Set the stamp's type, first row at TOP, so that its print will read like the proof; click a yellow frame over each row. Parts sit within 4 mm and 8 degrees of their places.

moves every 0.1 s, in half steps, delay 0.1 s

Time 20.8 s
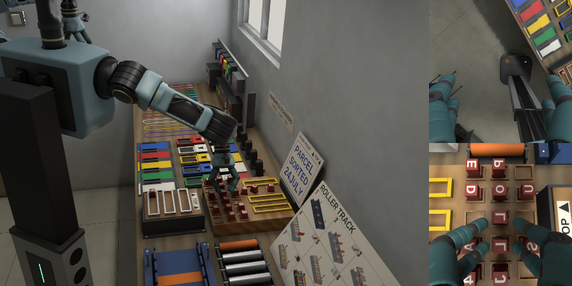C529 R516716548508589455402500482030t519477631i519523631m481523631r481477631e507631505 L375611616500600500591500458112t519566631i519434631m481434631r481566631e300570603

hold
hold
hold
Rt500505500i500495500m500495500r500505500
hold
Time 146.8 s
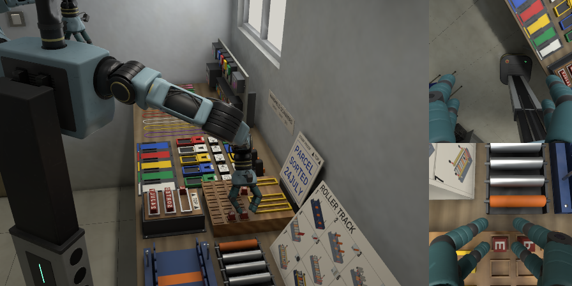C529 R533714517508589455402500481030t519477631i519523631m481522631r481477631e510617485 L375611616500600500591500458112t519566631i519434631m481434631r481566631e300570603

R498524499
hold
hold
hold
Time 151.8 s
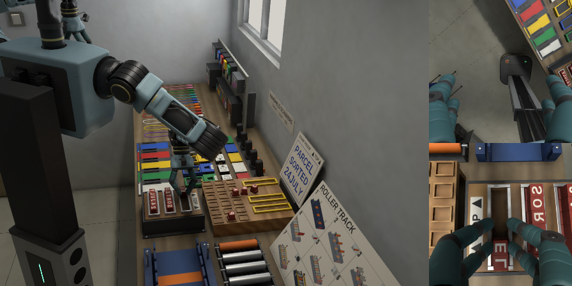C529 R479715543507589455401499483015t519484631i519516631m481516632r481484632e501640500 L375611616500600500591500458112t519566631i519434631m481434631r481566631e300570603

Rm500491496
hold
Rt500495500i500505500m500496497r500504497
Rt500492500i500507500m500500497r500500497
Rt500493500i500507500m500501497r500499497
Rm500502498r500498498
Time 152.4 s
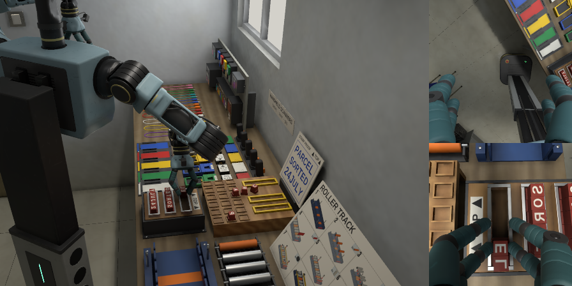C529 R479715543507589455402499483025t519479631i519520631m481517630r481483630e500641500 L375611616500600500591500458112t519566631i519434631m481434631r481566631e300570603

Rt500499500m500503499r500497499
Rm500503501r500496500
R499496497m500504502r500496502
R499484497m500504502r500496502
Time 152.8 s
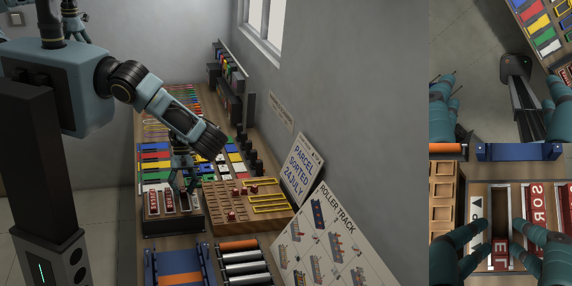C529 R479715543507589455402499483030t519477631i519523631m481520629r481480629e500641501 L375611616500600500591500458112t519566631i519434631m481434631r481566631e300570603

R502468496501500498500
R515456501
R536450504499504497500m500501501
R564454511498514499500
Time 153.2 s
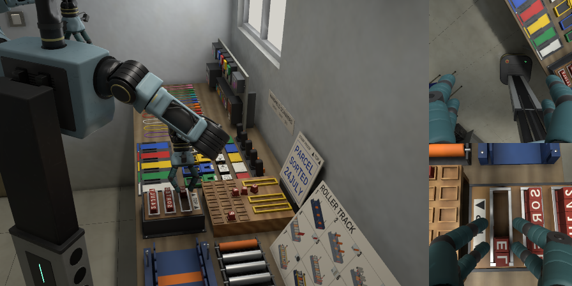C529 R480711543508589456402500483030t519477631i519523631m481523631r481477631e501639500 L375611616500600500591500458112t519566631i519434631m481434631r481566631e300570603

R591462518498528499500
R604470519499540502500
R609474522500548500500
R606476520500552500500
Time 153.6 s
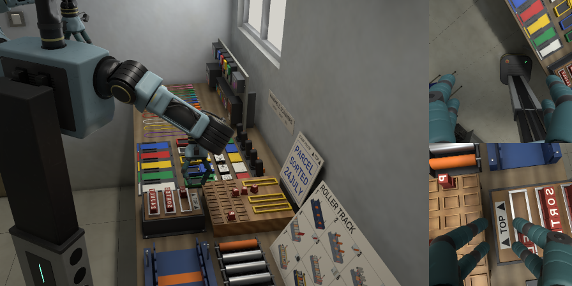C529 R492705546501589454400500497030t519477631i519523631m481523631r481477631e505634499 L375611616500600500591500458112t519566631i519434631m481434631r481566631e300570603

R606476520501554498500
R603476521501554498500
R603476521501554498500
R600476522501554498500
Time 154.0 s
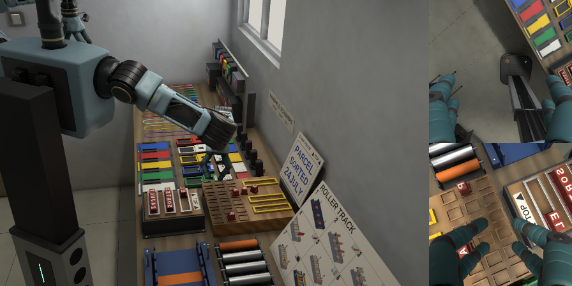C529 R508702549488589456403500525030t519477631i519523631m481523631r481477631e507631500 L375611616500600500591500458112t519566631i519434631m481434631r481566631e300570603

R602476523501554498500
R602478523501554498500
R603478521501554498500
R600478522501546498500
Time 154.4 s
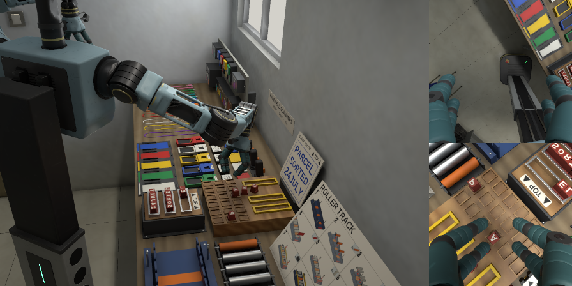C529 R524699553476589461414500552030t519477631i519523631m481523631r481477631e507630506 L375611616500600500591500458112t519566631i519434631m481434631r481566631e300570603

R595478519501536498500
R579482516501524498500
R559484511
R537490507
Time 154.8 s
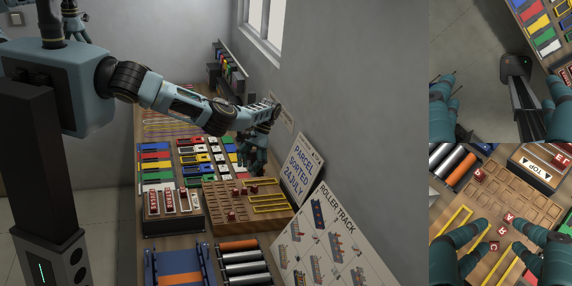C529 R538696556468589467426499568030t519477631i519523631m481523631r481477631e507629517 L375611616500600500591500458112t519566631i519434631m481434631r481566631e300570603

R519494502499500497500
hold
hold
hold
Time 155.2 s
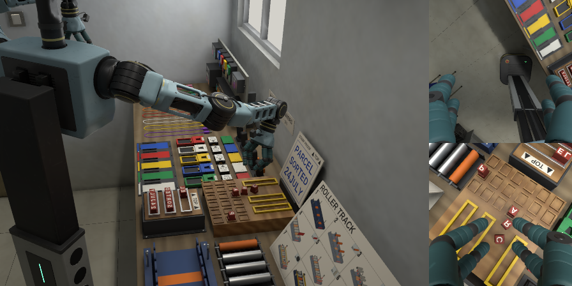C529 R542695557469589467427500568030t519477631i519523631m481523631r481477631e506627523 L375611616500600500591500458112t519566631i519434631m481434631r481566631e300570603

R496498498
hold
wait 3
R496506498e497510505 L496508498e502508501
R498522499e497524505 L496524498e502524501
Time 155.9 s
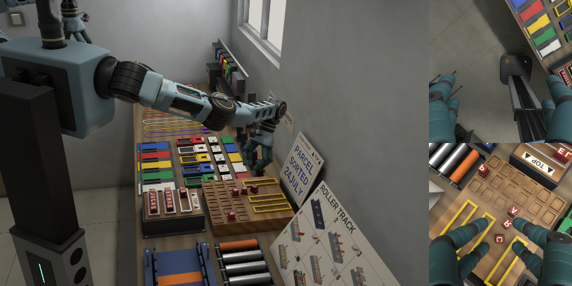C529 R542695557469589467427500568030t519477631i519523631m481523631r481477631e507627523 L375611616500600500591500458112t519566631i519434631m481434631r481566631e300570603

R496542498e498542508 L498544499e502542501
R498560499e497554512 L498560499e501556503
R498568499e496560513 L498568499e501562503
R498566499e497560510 L499566497e501562503
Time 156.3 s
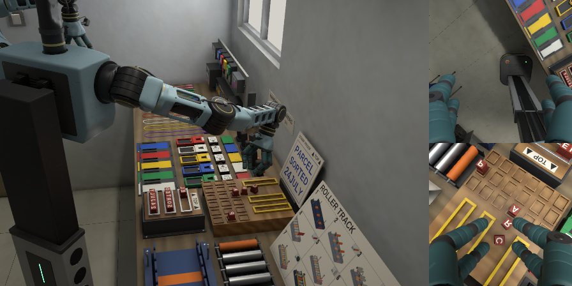C529 R542700557469589467427500568030t519477631i519523631m481523631r481477631e506632523 L375616616500600500591500458112t519566631i519434631m481434631r481566631e300575603

R497560496e497560505 L497562496e502562501
R497550496e500556500 L497552496e502556501
R497532496e503546495 L497534496e503544499
hold
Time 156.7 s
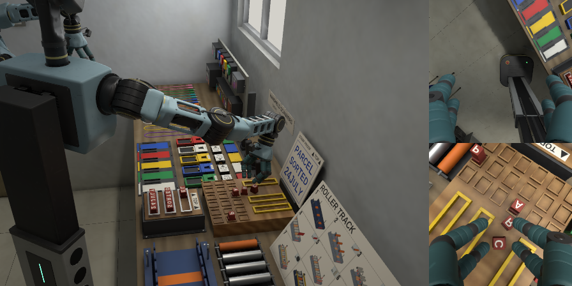C529 R542710557469589467427500568030t519477631i519523631m481523631r481477631e506641524 L375626616500600500591500458112t519566631i519434631m481434631r481566631e300584603

hold
hold
hold
R499502497
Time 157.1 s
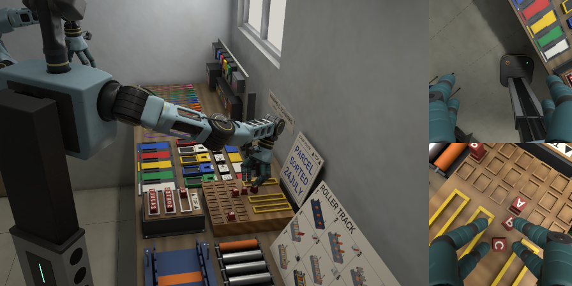C529 R542712557469589467427500568030t519477631i519523631m481523631r481477631e506644523 L375628616500600500591500458112t519566631i519434631m481434631r481566631e300587603

R499506497
R502512496
R502520496
R499528497
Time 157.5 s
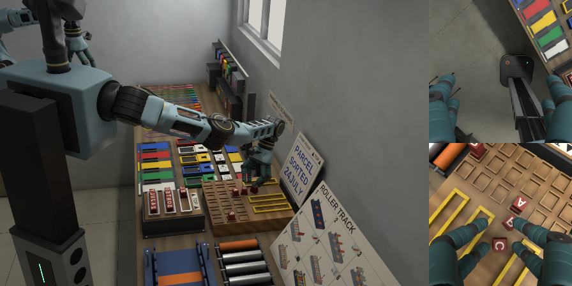C529 R542713557469589467427500568030t519477631i519523631m481523631r481477631e506644523 L375628616500600500591500458112t519566631i519434631m481434631r481566631e300587603

R499530497
R496524498
hold
hold
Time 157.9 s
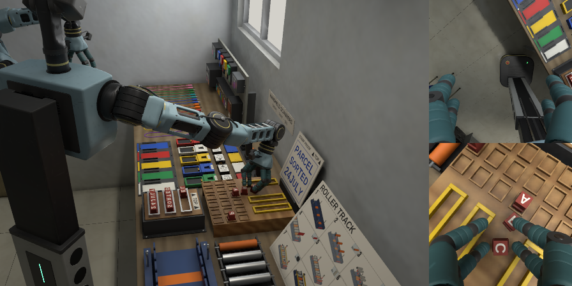C529 R543718557469589467427500568030t519477631i519523631m481523631r481477631e505645527 L375628616500600500591500458112t519566631i519434631m481434631r481566631e300587603

L496500498
hold
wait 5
Rt500505500i500495500m500494500r500504500
hold
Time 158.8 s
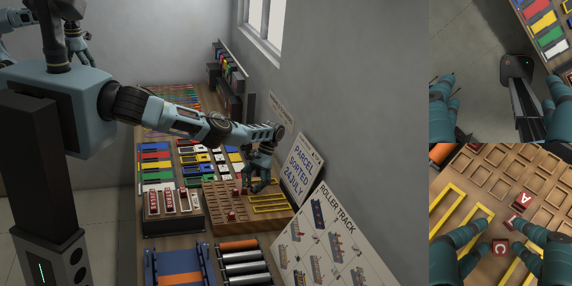C529 R543718557469589467427500568030t519477631i519523631m481523631r481477631e504645527 L375629616500600500591500458112t519566631i519434631m481434631r481566631e300587603

Rt500505500i500495500
Rt500505500i500495500m500495500r500504500
Rr500504500
Rt500501500i500499500m500499500r500502500
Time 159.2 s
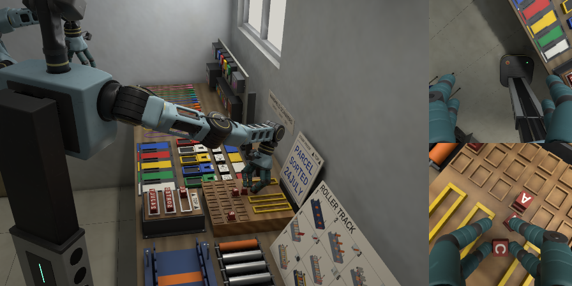C529 R543718557469589467427500568019t519483631i519518631m481518631r481481631e504645527 L375629616500600500591500458112t519566631i519434631m481434631r481566631e300587603

Rt500504498i500492497m500491497r500507498
Rt500509496i500485494m500483493r500515494
R497488496t500511495i500482492m500480491r500519492
R497470496t500508497i500487494m500482492r500517493
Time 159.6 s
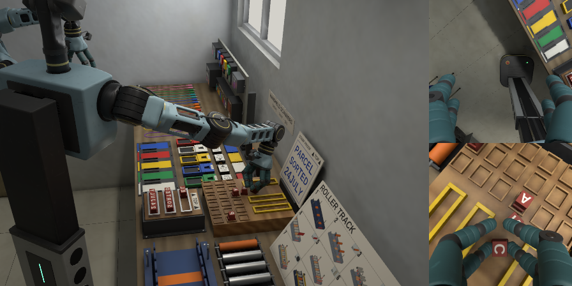C529 R543718557469589467427500568002t519490629i519508628m481514631r481483631e504645527 L375629616500600500591500458112t519566631i519434631m481434631r481566631e300587603

R493450497t500493503i500510504m500501500r500502500
R487436494m500501501r500502501
R468436489500498500500
R439452479500490500500r500504500
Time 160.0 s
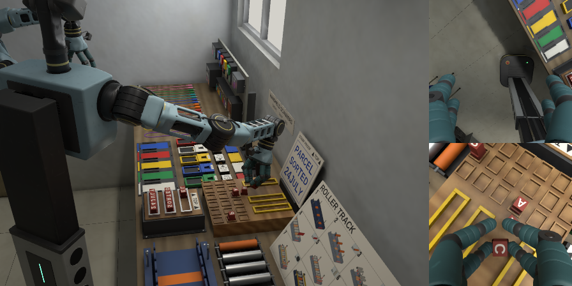C529 R542711557469589467427500568009t519486630i519512630m481517631r481483631e507644522 L375629616500600500591500458112t519566631i519434631m481434631r481566631e300587603

R414470472500478500500
R399484465499466502500m500498499e514488407
R391492463499456502500m500497498r500504499
R389496462498450504500
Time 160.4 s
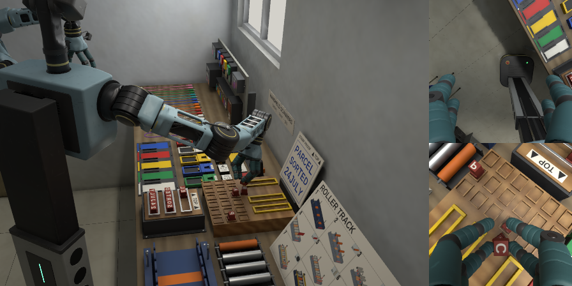C529 R531707553475590464419501559014t519485631i519515631m481517632r481484632e509644508 L375629616500600500591500458112t519566631i519434631m481434631r481566631e300587603

R389500462498448504500m500496498
R393500464498446504500m500496499
R393500464498446504500m500495499r500504499
R395498465500446504500
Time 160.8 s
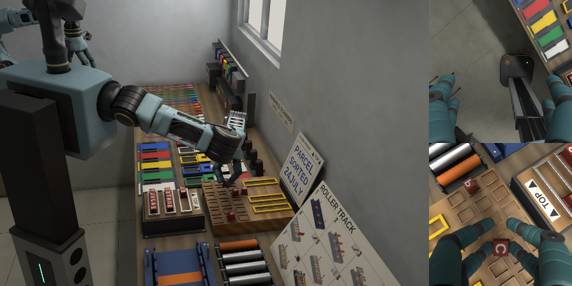C529 R515707548485589457406501535014t519485631i519515631m481517631r481484632e510641498 L375629616500600500591500458112t519566631i519434631m481434631r481566631e300588603

R395498465501446503500m500495499
R397500466501446503500m500494499
R394500467499446502500r500505498
R392500466499448502500
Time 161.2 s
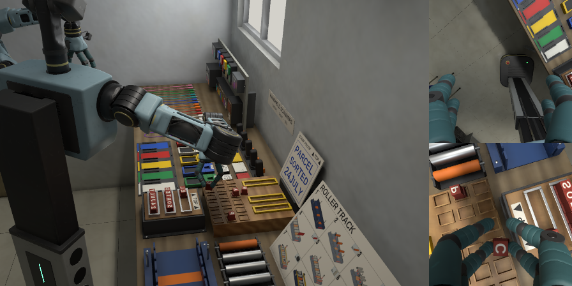C529 R500706542498589455400501507014t519485631i519515631m481517632r481484632e510639494 L375629616500600500591500458112t519566631i519434631m481434631r481566631e300588603

R395504469499456502500m500494498
R402510473499468502500
R424520479m500493498r500506498
R448528488499490502500
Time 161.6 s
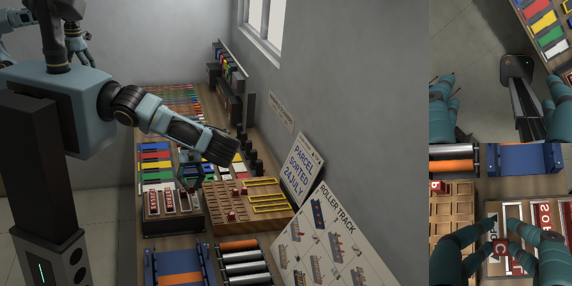C529 R484707538508589455401501484014t519485631i519515631m481516632r481484632e509642494 L375629616500600500591500458112t519566631i519434631m481434631r481566631e300588603

R471528495m500493498
R487520498
hold
Rm500493497r500507497
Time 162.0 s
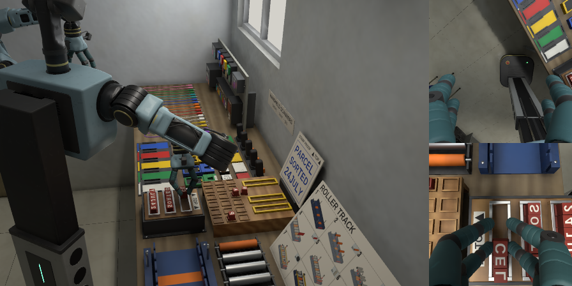C529 R480711537509589455402500481014t519485631i519515631m481516632r481484632e508646495 L375629616500600500591500458112t519566631i519434631m481434631r481566631e300588603

hold
Rm500492497
hold
Rr500508497
hold
R501500498
Rm500492497
hold
R500500500
Rm500491497r500509497
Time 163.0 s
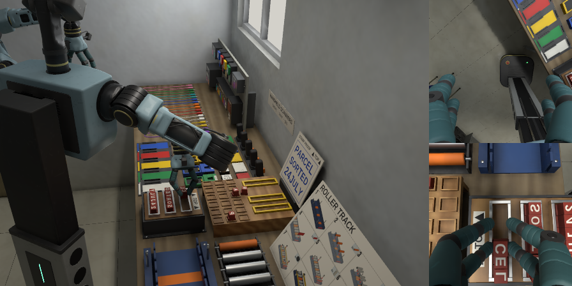C529 R480712537508589455402500482014t519485631i519515631m481516631r481484631e508646495 L375629616500600500591500458112t519566631i519434631m481434631r481566631e300588603

hold
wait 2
R500502500500500509500
R502504501498500517500r500510498
R504506502497500521500
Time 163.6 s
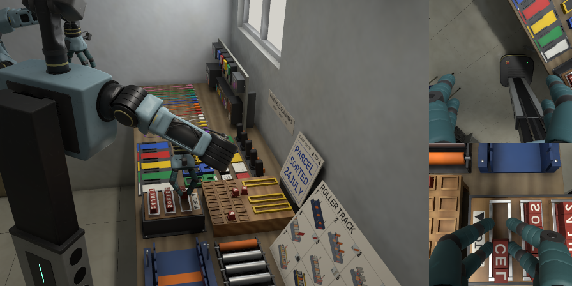C529 R480712538507589455402498481014t519485631i519515631m481516631r481484631e508646495 L375629616500600500591500458112t519566631i519434631m481434631r481566631e300588603

R504506500498500519500
R506508501m500490497r500510497
R507508499
R503510499500500496500r500510496
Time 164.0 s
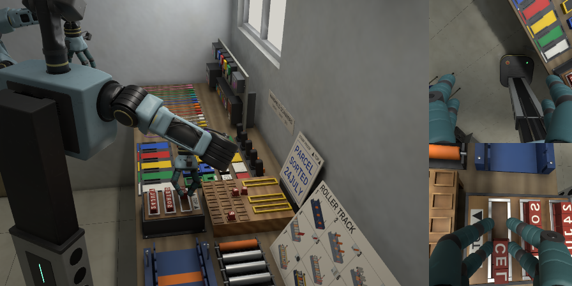C529 R481713538499589454402489482014t519485631i519515631m481516631r481484632e508645494 L375629616500600500591500458112t519566631i519434631m481434631r481566631e300588603

R496510498502500487500
R490512497504500482500
R490512497505500480500m500489496r500510496
R490510497503500484500
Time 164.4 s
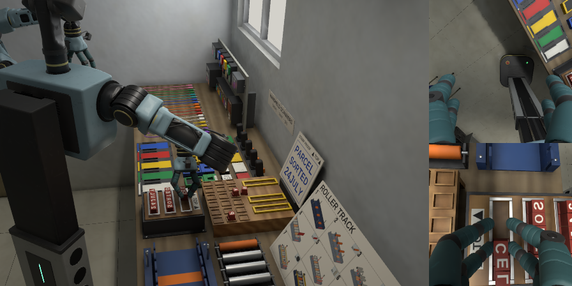C529 R480715538504589454402494482014t519485631i519515631m481516632r481485632e507646495 L375629616500600500591500458112t519566631i519434631m481434631r481566631e300588603

R495506497
hold
R496502498501500498500m500489496
Rr500511496
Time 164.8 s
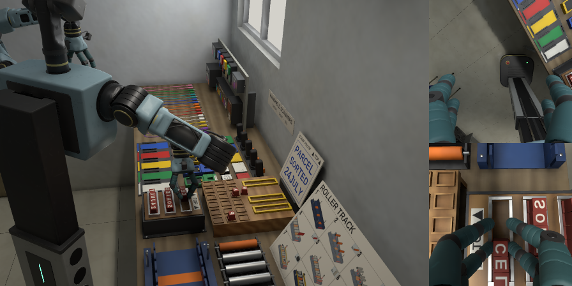C529 R480716538509589455402500481014t519485631i519515631m481516631r481484631e507648495 L375629616500600500591500458112t519566631i519434631m481434631r481566631e300588603

hold
R499500497m500489495
Rr500511495
Rr500512495
Rm500488496
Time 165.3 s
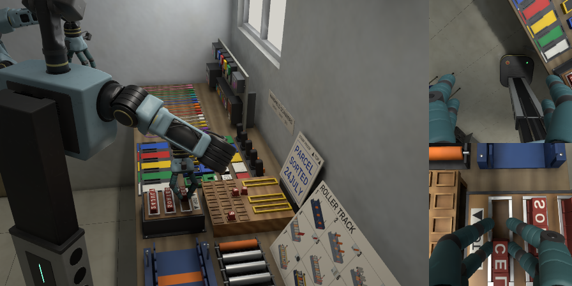C529 R480716538509589456402501482014t519485631i519515631m481516631r481484631e507648495 L375629616500600500591500458112t519566631i519434631m481434631r481566631e300588603

hold
Rt500492500i500508500m500497497r500503496
Rm500499497r500502496
Rm500500497r500501497
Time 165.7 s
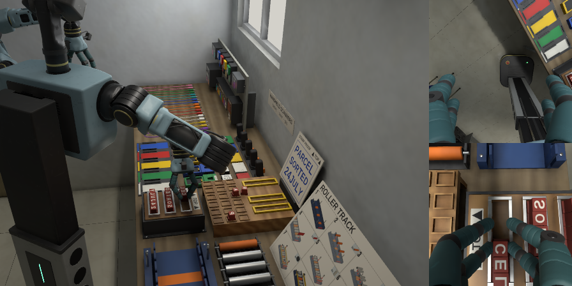C529 R480716538509589456402501482016t519483631i519516631m481516631r481484631e507648495 L375629616500600500591500458112t519566631i519434631m481434631r481566631e300588603

R500498500m500501498r500500498
R500492500m500501500r500499500
R500478500m500502501r500497501
R506464501m500503501r500497501
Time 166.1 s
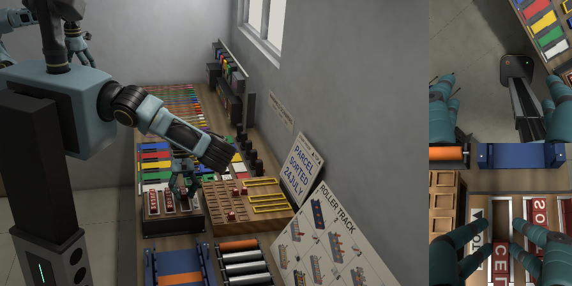C529 R480715538509589456402500482029t519477631i519523631m481518629r481483628e507648495 L375629616500600500591500458112t519566631i519434631m481434631r481566631e300588603

R521458503m500504501r500495502
R547462509499502502500m500504501r500496502
R581474521499506502500m500503501
R610486529500512500500m500502501r500498501
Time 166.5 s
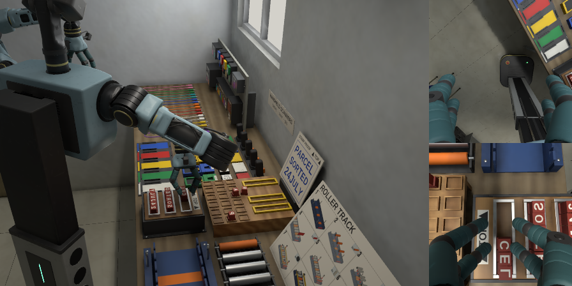C529 R482710538509589456402500482030t519477631i519523631m481521630r481479630e508645495 L375629616500600500591500458112t519566631i519434631m481434631r481566631e300588603

R631494537500516500500
R639496538500520500500
R645498541501522498500
R645498539501522498500
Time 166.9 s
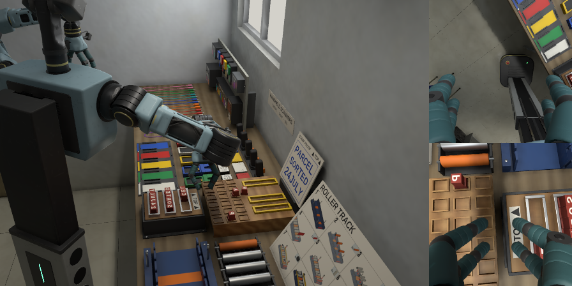C529 R500709544504589455401499489030t519477631i519523631m481523631r481477631e510641495 L375629616500600500591500458112t519566631i519434631m481434631r481566631e300588603

R644498538501520498500
R632502535501516498500
R616508532501512498500
R591516524
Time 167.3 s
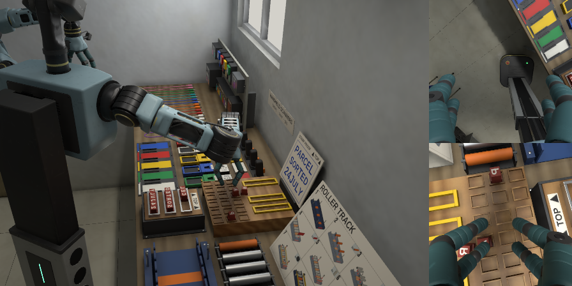C529 R522708550499589454400499500030t519477631i519523631m481523631r481477631e510642501 L375629616500600500591500458112t519566631i519434631m481434631r481566631e300588603

R561524516
R536524508
hold
hold
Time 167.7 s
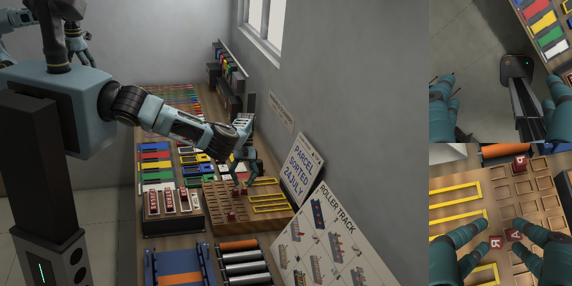C529 R534711553497589454400499503030t519477631i519523631m481523631r481477631e509644508 L375629616500600500591500458112t519566631i519434631m481434631r481566631e300588603

hold
hold
hold
R500504500500502500500t500502499i500496499m500496499r500504499
R504508502t500512496i500481493m500481493r500519493
